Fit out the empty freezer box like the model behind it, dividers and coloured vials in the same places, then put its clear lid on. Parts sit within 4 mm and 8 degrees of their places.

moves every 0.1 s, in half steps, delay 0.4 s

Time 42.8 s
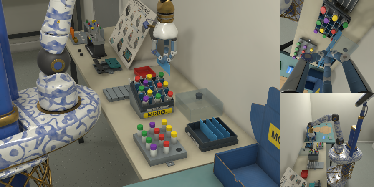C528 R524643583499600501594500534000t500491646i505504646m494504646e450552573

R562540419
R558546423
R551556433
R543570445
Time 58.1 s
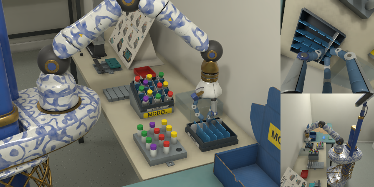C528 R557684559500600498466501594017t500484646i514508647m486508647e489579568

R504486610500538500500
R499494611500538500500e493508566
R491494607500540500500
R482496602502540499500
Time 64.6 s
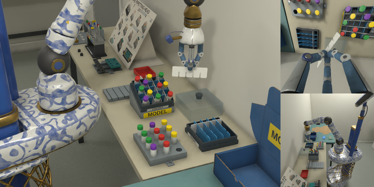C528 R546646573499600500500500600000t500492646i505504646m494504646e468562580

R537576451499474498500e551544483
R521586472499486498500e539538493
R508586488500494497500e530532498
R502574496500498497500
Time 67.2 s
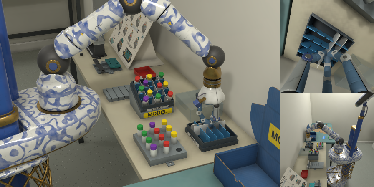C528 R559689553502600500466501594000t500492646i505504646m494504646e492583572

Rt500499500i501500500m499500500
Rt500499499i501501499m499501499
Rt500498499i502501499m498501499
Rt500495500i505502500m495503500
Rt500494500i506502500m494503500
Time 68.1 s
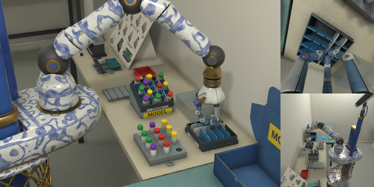C528 R559689553502600500466501594012t500484647i511507646m489507646e492583572

R500500500i503502501m497501501
R500498500
R500496500i502501501
R500494500
R500488500i499500500m501500500
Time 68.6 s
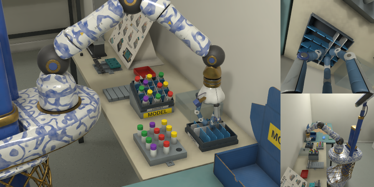C528 R559689553502600500466501594015t500484646i513508646m486508646e492583572

R500466500
R500442503
R496424517500506500500
R494418536501514502500
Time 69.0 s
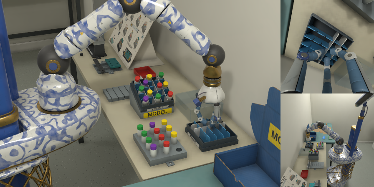C528 R560687553502600500466501594018t500484646i515509647m485508647e491582572

R492434565501524502500
R490456587498534501500e474482553
R487474600498538501500e477490559
R485482599501538502500e477492553
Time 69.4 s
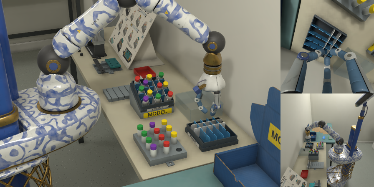C528 R559673557502600500471500596016t500484646i514509647m486508647e486575574

R479486596501538502500
R474488593500538500500
R470492591500538500500
R464494588503540500500
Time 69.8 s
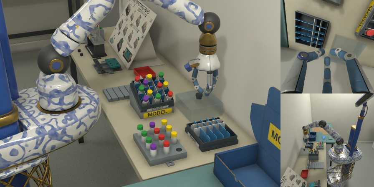C528 R556666576501600500496500600016t500484646i514509647m486508647e480572585

R460496583503540500500
R455496580500538500500
R452498580500538500500
R449502579501538502500e460496539
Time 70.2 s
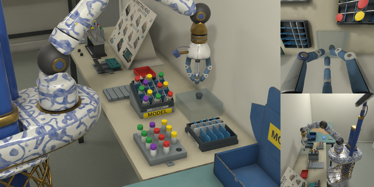C528 R550664596501600500525500597016t500484646i514509647m486508647e474570594

R447504574501538502500
R441506573501540502500
R437506569500540500500
R432510568500538500500
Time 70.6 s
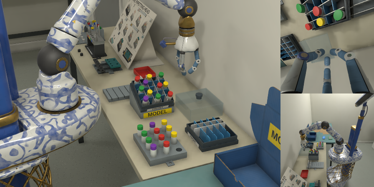C528 R538664615501600500554500584016t500484646i514509647m486508647e465568602

R428514563500538500500
R423516560501538502500
R420522557501538502500
R419532556501538502500e451502529
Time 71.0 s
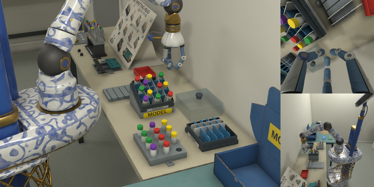C528 R525666630501600500575499566016t500484646i514509647m486508647e456567608

R431548545500532500500
R447564534500524500500
R473572518
R491572505501504502500
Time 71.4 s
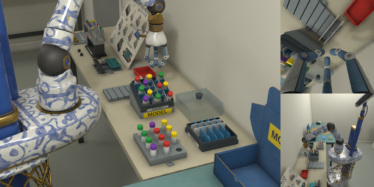C528 R510670640500600500589500545016t500484646i514509647m486508647e445566613

R499562498
R502544499
R500522500
hold
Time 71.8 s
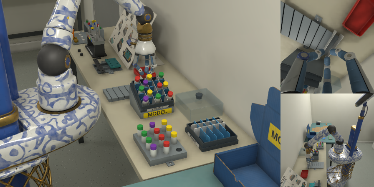C528 R503687645500600500594500535016t500484646i514509647m486508647e444571620

R500500500
hold
Rt500502500i498498500m503498500
Rt500505500i496497500m504497500
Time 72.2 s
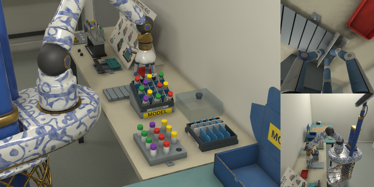C528 R503691645500600500594500535016t500484646i514509647m486508647e447574622

Ri496497500m505497500
Rt500505500i495497500m505497500
Rt500505500i495497500m505497500
Rt500503500i495497500m505497500
Rt500499499i495497499m501500499
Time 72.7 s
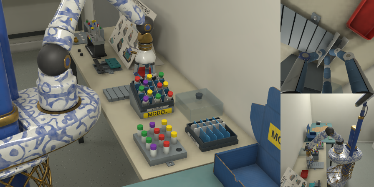C528 R503691645500600500594500535009t500488646i511506647m489506647e447574622

Rt500507496i492495494m508495494
Rt500514493i486491490m515491489
Rt500518490i482489486m520488485
R500496500t500516491
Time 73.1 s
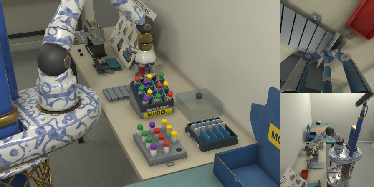C528 R503691645500600500594500535002t500489647i507505648m493505648e447574622

R500474500
R500450500i482489486
R499430498
R502420499e472470474
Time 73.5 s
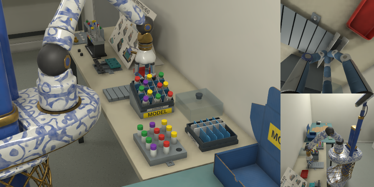C528 R503691645500600500594500535000t500492646i506504646m494504646e447574622

R505408496500498500500
R511402488498494501500
R531408469498484501500
R548422449498474501500
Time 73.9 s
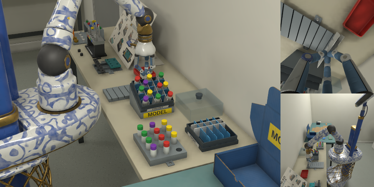C528 R503677645500600501594500535000t500492646i505504646m494504646e442568616

R562440434500466500500
R567454428500462500500
R567464425500460500500
R566472423498460501500
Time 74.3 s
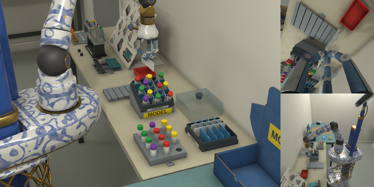C528 R510657637500600500588500548000t500492646i505504646m494504646e442561607

R563478420497462500500e537504485
R561484420499462498500e537506485
R558488420500460500500
R557492415500460500500
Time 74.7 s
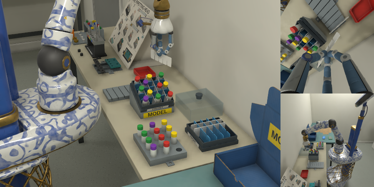C528 R524649621499600500570500571000t500492646i505504646m494504646e449560600

R554496415500462500500
R551500415499460498500
R550502413499460498500
R547504413500462500500
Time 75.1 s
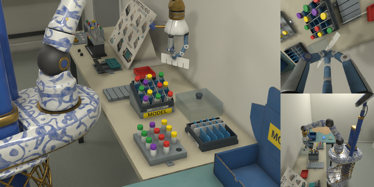C528 R535647606499600500551500586000t500492646i505504646m494504646e458561596

R546508412500462500500
R544512410500460500500e544520471
R540516408500460500500
R539520407499460498500
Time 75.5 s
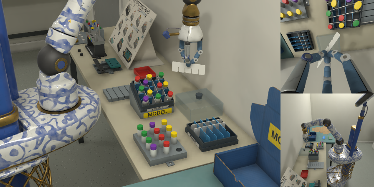C528 R546648587499600500524500597000t500492646i505504646m494504646e467564589

R536526404500460497500
R532534405502462499500
R528548416500466500500
R524562430499472498500
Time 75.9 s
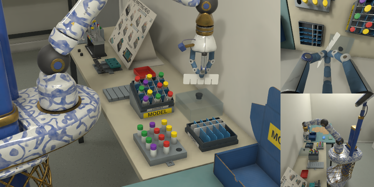C528 R555651568499600500495500600000t500492646i505504646m494504646e477569582

R515576456499482498500
R506582479499490498500e527532495
R502576493e521528503
R500558500e515520503
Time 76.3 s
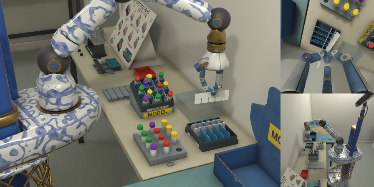C528 R561661550499600500471500596000t500492646i505504646m494504646e486576572

R499530498e507510502
R498510501
hold
R500498500
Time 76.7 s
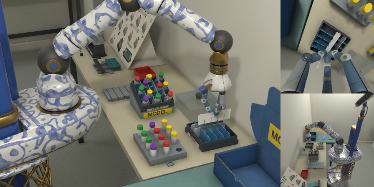C528 R562677547500600500466500594000t500492646i505504646m494504646e491582571

hold
hold
R500510500
R500520500500502500500
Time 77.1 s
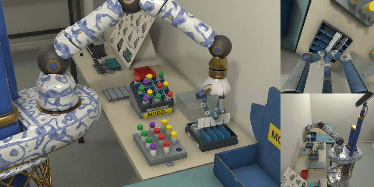C528 R562678547500600500467500594000t500492646i505504646m494504646e491582572

R500522500
R500520500
R499526498
R499532498
R498530501
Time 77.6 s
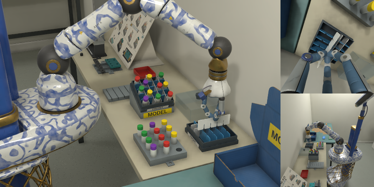C528 R562681547500600500467500595000t500492646i505504646m494504646e492583571

R501526502
R500516500
hold
hold
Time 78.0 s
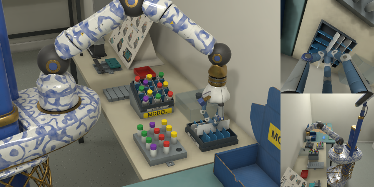C528 R562686547500600500468500595000t500492646i505504646m494504646e494586571

hold
hold
Rt500509495i489493492m512493492
R500498500t500502499i498499499m502499499
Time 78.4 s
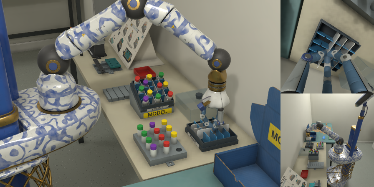C528 R562689547500600500468500595000t500492646i505504646m494504646e495587571

Rt500499500i501500500m499500500
Rt500499500i501500500m499500500
Rt500498499i501500499m498500499
Rt500498499i502501499m498501499
Rt500495500i505503500m495503500
Rt500495501i506503501m495503501
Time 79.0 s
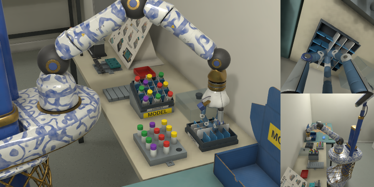C528 R562689547500600500467500595002t500490647i507505646m493505646e495587571

Rt500497501
Rm495502501
Ri503501501
R500498500i503501501m495501502
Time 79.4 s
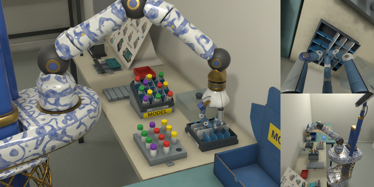C528 R562689547500600500467500595011t500485646i511507646m490507645e495587571

Ri504501501m495501502
R500498500
R500496500i501500500
R500494500i499500500
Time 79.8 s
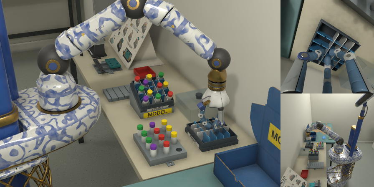C528 R562689547500600500467500595015t500484647i512508646m487508646e494586571

R500482500m501500500
R500462500m502500500
R499442508500502500500
R497430531500510500500
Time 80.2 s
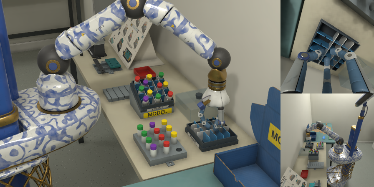C528 R562688547500600500467500595018t500484647i515508647m484508647e494586571

R497438558500520500500
R494458583500530500500e477482553
R492480596500536500500
R491488601500538500500
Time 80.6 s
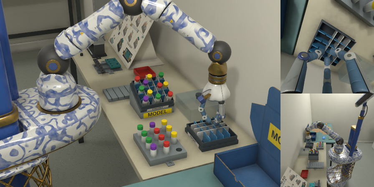C528 R562679548500600500469500595017t500484647i514508647m485508647e491581572

R487492600500538500500
R483494598500536500500
R478494595500536500500
R471496593500538500500
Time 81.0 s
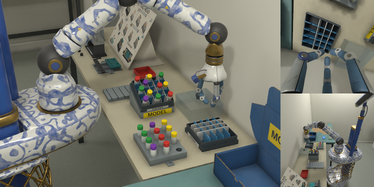C528 R560671569501600500494500600017t500484647i514508647m485508647e486578584

R467496588501538502500
R464498588501536502500e466494550
R460498583500536500500e462494548
R456500584500538500500e459494545
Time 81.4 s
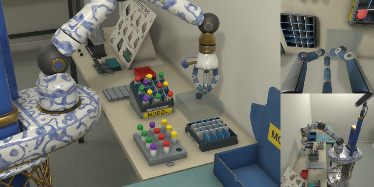C528 R556670587501600499518501598017t500484647i514508647m485508647e480576594

R452500583502538499500e458494540
R449502579500538500500
R445504578500536500500
R443506575501536502500
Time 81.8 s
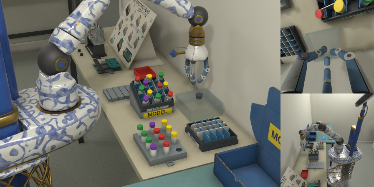C528 R548670605500600499544501590017t500484647i514508647m485508647e472575604

R439506573503536500500
R432508571500538500500
R426510568500538500500e442496533
R422514566500536500500
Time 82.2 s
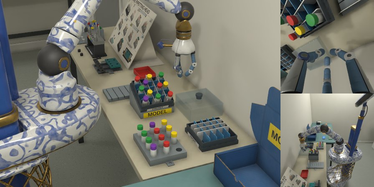C528 R537670622501600499566500575017t500484647i514508647m485508647e463573612

R424520562500536500500
R431534555501532502500
R450550540501524502500
R474562519500512500500
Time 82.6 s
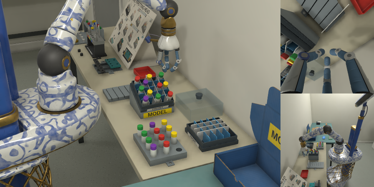C528 R523672637501600500584500554017t500484647i514508647m485508647e451572619

R491564505500504500500
R500554500
R502536499e509520514
R500516500
